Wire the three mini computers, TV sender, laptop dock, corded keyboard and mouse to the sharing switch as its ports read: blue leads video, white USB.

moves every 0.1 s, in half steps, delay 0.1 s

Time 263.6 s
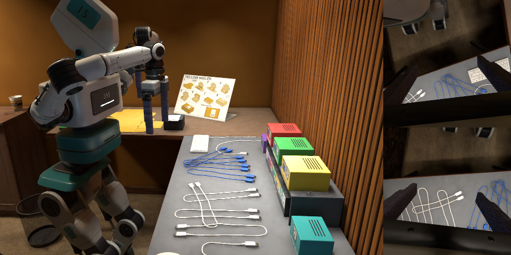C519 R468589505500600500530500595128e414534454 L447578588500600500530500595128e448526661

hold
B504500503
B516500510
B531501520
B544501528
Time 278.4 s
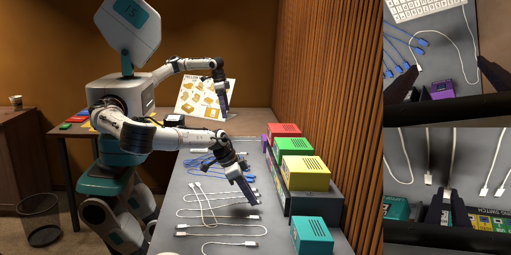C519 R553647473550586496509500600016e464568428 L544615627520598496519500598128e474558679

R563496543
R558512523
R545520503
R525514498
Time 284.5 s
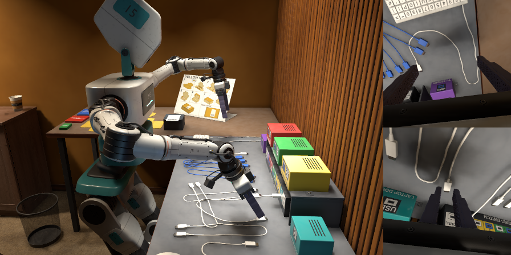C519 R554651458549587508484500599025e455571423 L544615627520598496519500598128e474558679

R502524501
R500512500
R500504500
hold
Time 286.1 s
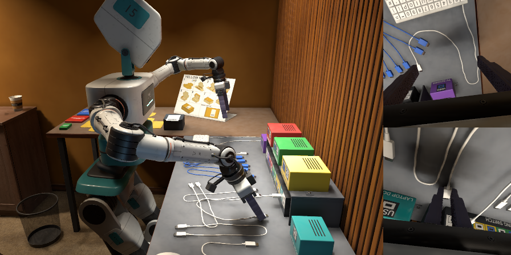C519 R555652458549587508484500599016e456570423 L544615627520598496519500598128e474558679

R499462407501522498500
R501478393499526498500
R513496402499524498500e492496498
R526512424498520499500
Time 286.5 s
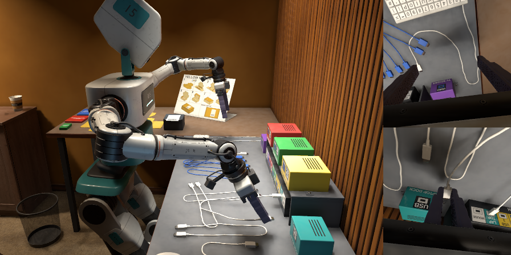C519 R555643439551586500500500600016e449570420 L544615627520598496519500598128e474558679

R536518456498512499500
R538522483
R526514496
hold
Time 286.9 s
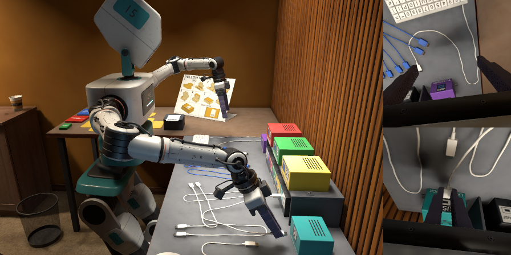C519 R562647428551586495509500600016e455570423 L544615627520598496519500598128e474558679

hold
hold
R508500500
R515500500
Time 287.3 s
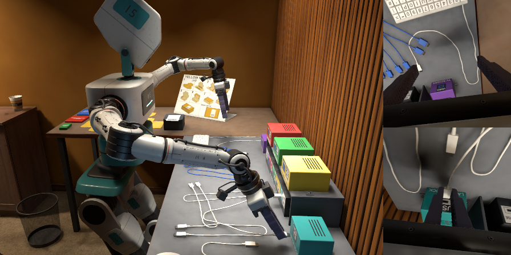C519 R563648428551586495509500600016e456570423 L544615627520598496519500598128e474558679

R515500500
R513500499502500499500
R515500498
R515498498
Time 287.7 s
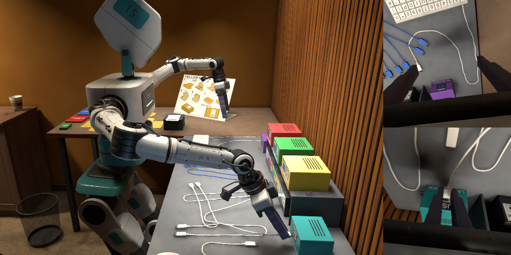C519 R566648428551586496509500600016e459571424 L544615627520598496519500598128e474558679

R517496498499500498500
R521496499
R525494498500500494500
R528494497
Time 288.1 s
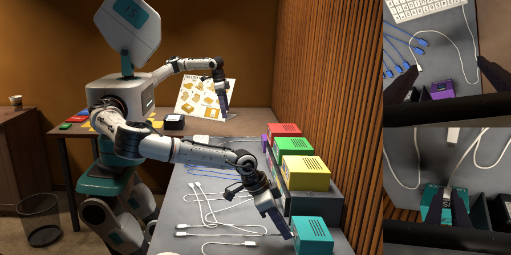C519 R568648428551586496509500600016e461571426 L544615627520598496519500598128e475558679

R523494498
hold
hold
R515496498498500493500
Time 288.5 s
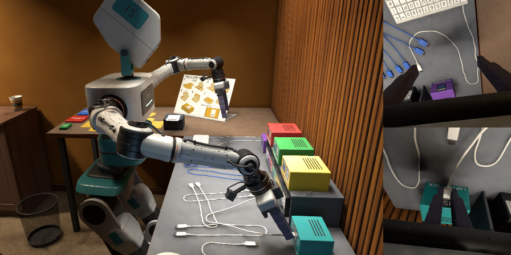C519 R568648428550586496509499600016e462571426 L544615627521598496519500598128e474558679

R508498500499500496500
R502498501
R498500501501500498510
R498500501500500500509
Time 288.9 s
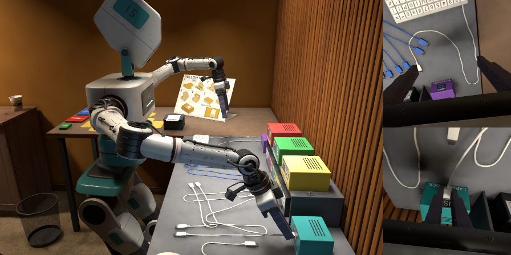C519 R568648428551586496509500600016e462571426 L544615627520598496519500598128e474558679

hold
hold
hold
hold
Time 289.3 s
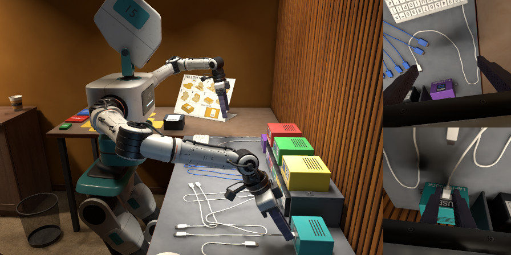C519 R568648428551586496509500600025e461571426 L544615627520598496519500598128e474558679

hold
hold
R489486501
R477472502
R458466503
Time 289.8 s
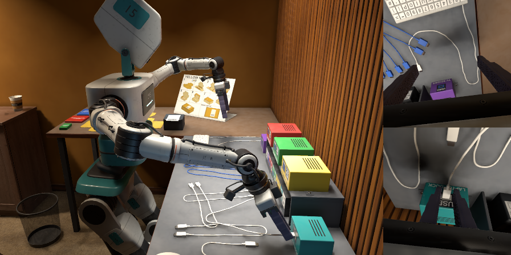C519 R567647428551586496509500600025e460571425 L544615627520598496519500598128e474558679

R439470503e438484476
R420484504499498502500
R409498507
R410508505
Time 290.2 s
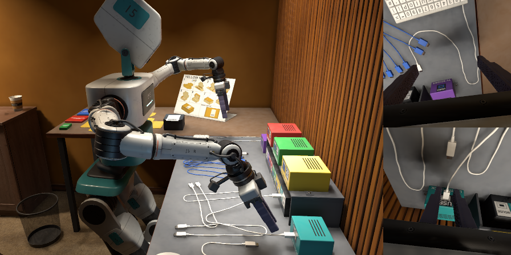C519 R554640429551586496509500600025e447568420 L544615627520598496519500598128e474558679

R420510504
R447520505
R472528503501498502500
R489520501
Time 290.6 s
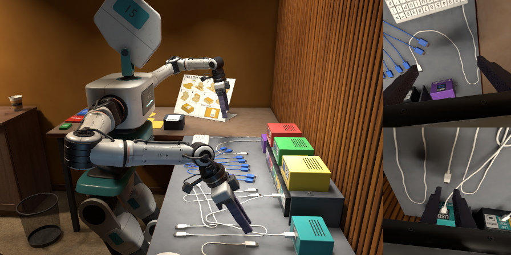C519 R538643430551586496508500600025e431572416 L544615627520598496519500598128e474558679

hold
R500500500
hold
R502504499
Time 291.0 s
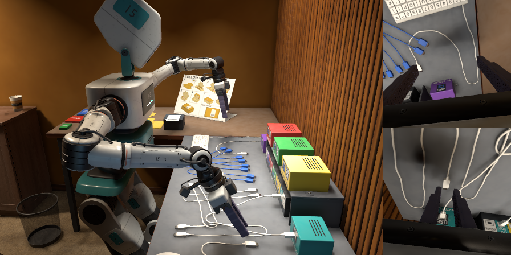C519 R536645430550587496507500600025e431573416 L544615627520598496519500598128e474558679

R509516496
R518530494498502499500
R520536495
R515536498500502500500
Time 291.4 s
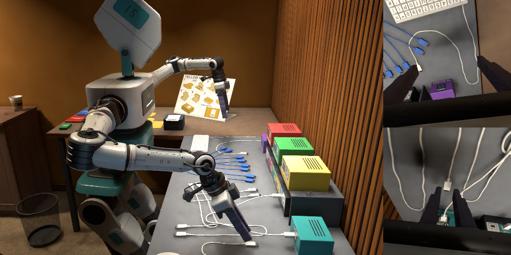C519 R539650429550587495508500600025e433573417 L544615627520598496519500598128e474558679

R507532498
R502526499
R501514498
R500504500
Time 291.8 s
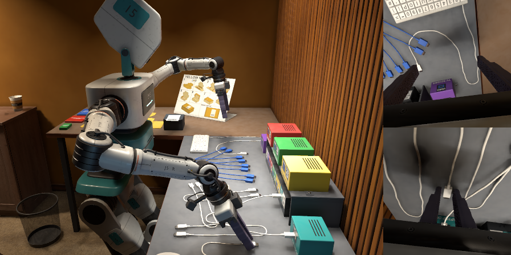C519 R541656429550587495509500600025e437574417 L544615627520598496519500598128e474558679

hold
R500502500500500500475
hold
hold
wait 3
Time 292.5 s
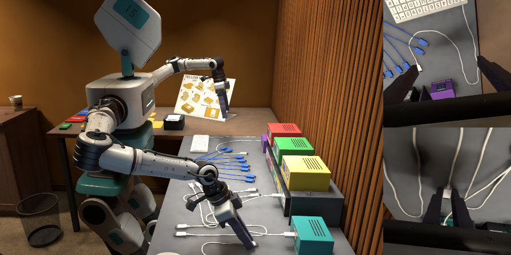C519 R541656429550587496509500600016e437574417 L544615627520598496519500598128e474558679

hold
hold
R500478500
R504456507e496486501
R518446536e515478504
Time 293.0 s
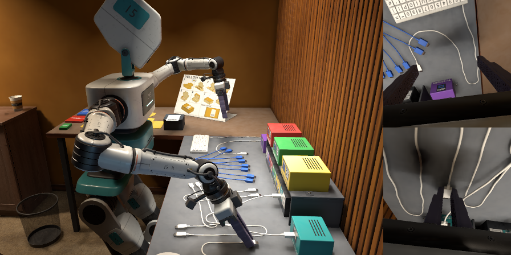C519 R541653429550587495509500600016e437574417 L544615627520598496519500598128e474558679

R532454568e539480508
R542470594
R548482608501500498500
R550490610
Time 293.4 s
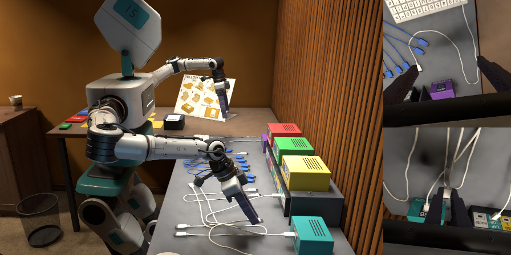C519 R548645445550587495509501600016e445569419 L544615627520598496519500598128e474558679

R550492608501500496500
R554500595e582486542
R556512572
R552520538
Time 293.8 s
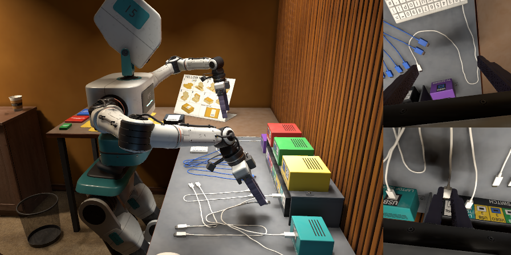C519 R559644467551586495509500600016e463567427 L544615627520598496519500598128e475558679

R545524510
R526514496
hold
R500498500
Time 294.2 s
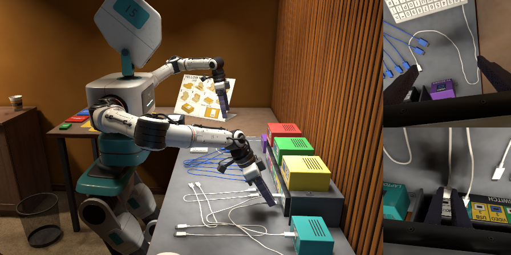C519 R567648470551586495509500600016e472568433 L544615627520598496519500598128e474558679

hold
R502500499
R508498500
R514498502499500502500
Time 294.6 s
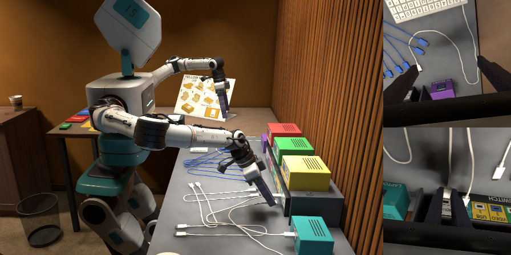C519 R567648470552586495509500600016e472568433 L544615627520598496519500598128e474558679

R515498500
R515498498
R515498498
R515498500
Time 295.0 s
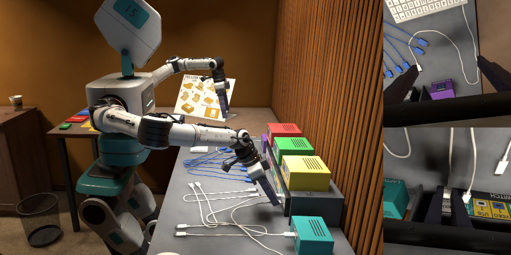C519 R570648470550586495509500600016e474568435 L544615627520598496519500598128e474558679

R517496498499500498500
R521496497499500496500
R528494497500500494500
R532494496
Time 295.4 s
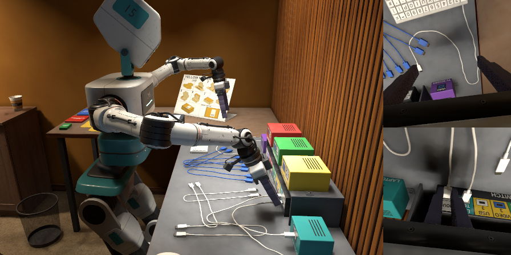C519 R571648470549587495509501600016e476569436 L544615627521598496519500598128e474558679

R530494495
hold
hold
R517496498
R509498498501500496500
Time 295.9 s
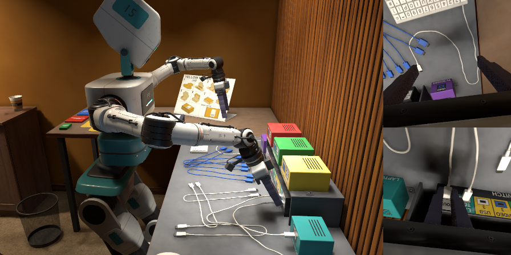C519 R572648469549587495509501600016e477569437 L544615627521598496519500598128e474558679

R504498499
R500500500501500498510
R500500500500500500509
hold
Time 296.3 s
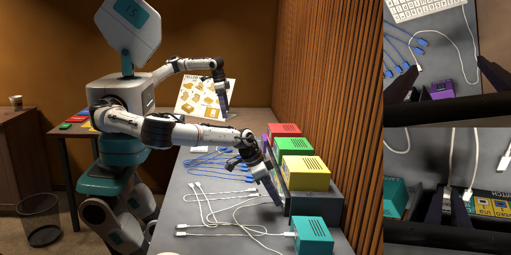C519 R572648469550587495509500600016e476569436 L544615627520598496519500598128e474558679

hold
hold
hold
hold
hold
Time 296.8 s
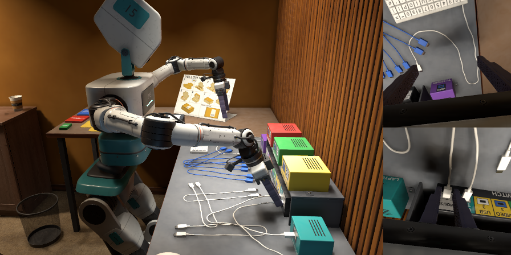C519 R572648469549587495509500600025e476569437 L544615627520598496519500598128e474558679

R489486501
R476472506e483480487
R463464521500496500500e477478484
R454470540500492500500e481482487
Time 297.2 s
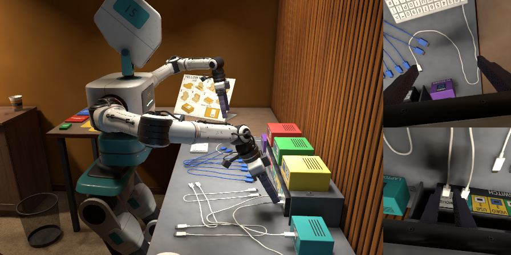C519 R569643470550587495509500600025e474567435 L544615627520598496519500598128e474558679

R450486564500486500500e489490493
R452500581500482500500e498492499
R458506582500480500500
R464510573500482500500
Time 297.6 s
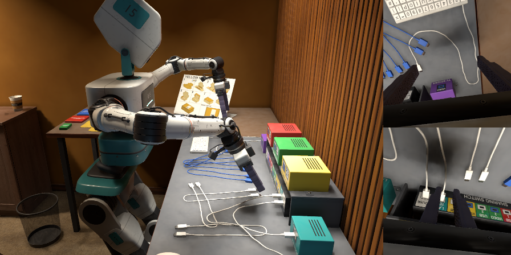C519 R558641485551586501497500600025e472564433 L544615627520598496519500598128e474558679

R474520551502488501500
R487528526502494501500
R494520509
R497508503
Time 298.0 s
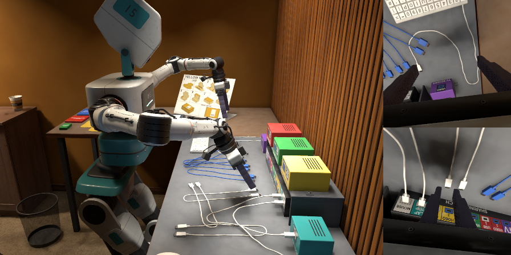C519 R553645494550586505490500599025e474566435 L544615627520598496519500598128e474558679

hold
hold
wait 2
R510514501
R518530501499500502500
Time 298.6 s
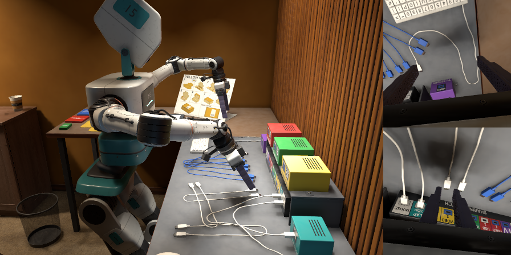C519 R554646494550586505490500599025e474566435 L544615627520598496519500598128e474558679

R518538501
R515536500
R508532500e510510509
R502524501
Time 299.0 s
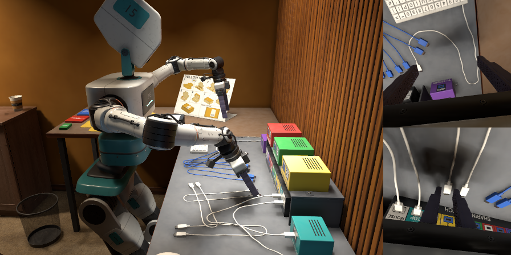C519 R557654495549587505490500599025e477570437 L544615627520598496519500598128e474558679

R500512500
R500504500
hold
R499500502500500500475
hold
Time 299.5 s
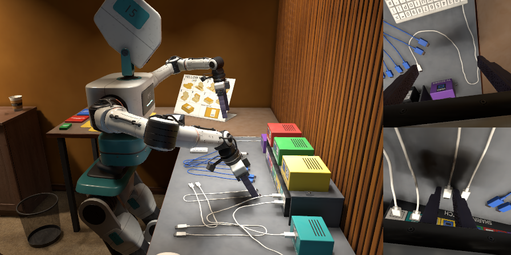C519 R557656495549587505490500599025e478571438 L544615627520598496519500598128e474558679

hold
hold
hold
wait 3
R500482500
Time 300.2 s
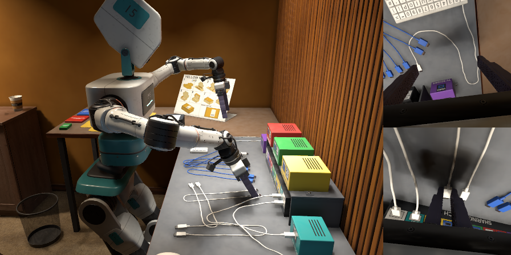C519 R557656495549587505490500599016e478571438 L544615627520598496519500598128e474558679

R501462498500502500500
R505446495500510500500
R515444491501518498500
R530468487499524496500
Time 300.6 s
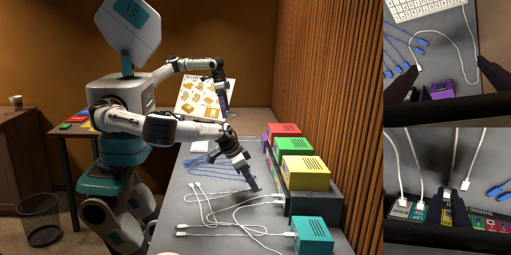C519 R558647494550587503495500600016e477568438 L544615627520598496519500598128e474558679

R543496484499526496500e529496530
R546512489501516498500
R539514494
R521512497
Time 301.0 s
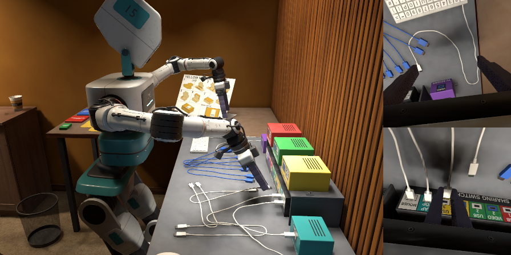C519 R567647492551586495509500600016e482567442 L544615627520598496519500598128e474558679

hold
R500500500
hold
R501500498
R509500498
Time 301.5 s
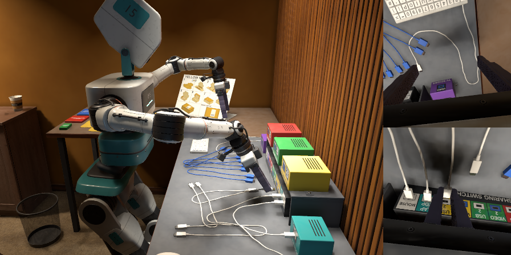C519 R569647491552586496509500600016e483568444 L544615627520598496519500598128e474558679

R515500498498502499500
R516502500
R515500498
R513498499
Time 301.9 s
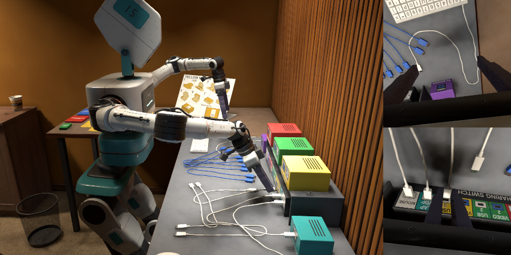C519 R571648491552585494510501600016e484568445 L544615627520598496519500598128e474558679

R515498500
R519498499501500498500
R521496497501500496500
R526496496500500494500
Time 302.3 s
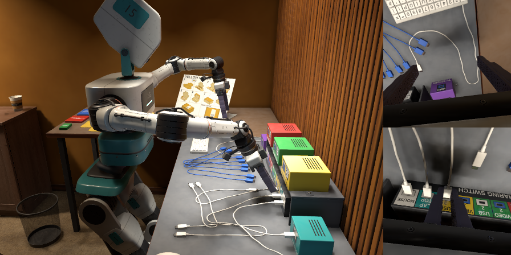C519 R573648491551586495510501600016e485569447 L544615627520598496519500598128e474558679

R528494495
R524494496
hold
hold
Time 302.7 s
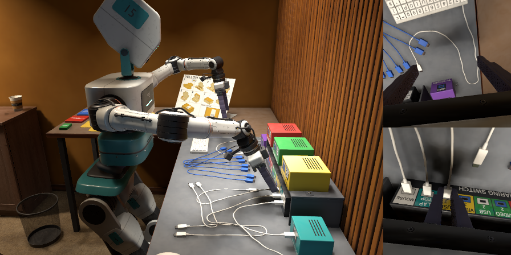C519 R574647491550586495509501600016e486569447 L544615627521598496519500598128e474558679

R516496496500500494500
R509498498
R502500499501500496500
R498500499500500500510
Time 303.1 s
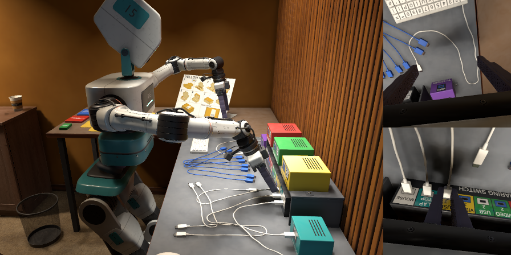C519 R574648491551586495509501600016e486569447 L544615627520598496519500598128e474558679

R498500499500500500509
hold
hold
hold
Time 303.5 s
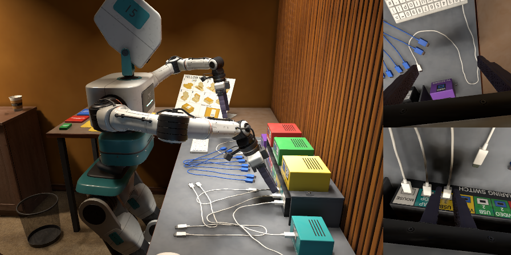C519 R574648491551586495509500600025e486569447 L544615627520598496519500598128e474558679

hold
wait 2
R487484501e497484497
R471470507500502500500
R451466522500504500500
